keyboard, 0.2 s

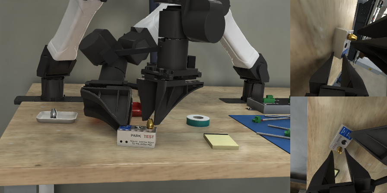R 20 173 670, 1 100 -1, -62 1 78, 31. L -30 201 693, -5 53 -85, -6 -85 -53, 25. Camera 226, 1 20 98, 100 -5 0

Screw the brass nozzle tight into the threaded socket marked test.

R> d1 f2 q16 L> x1
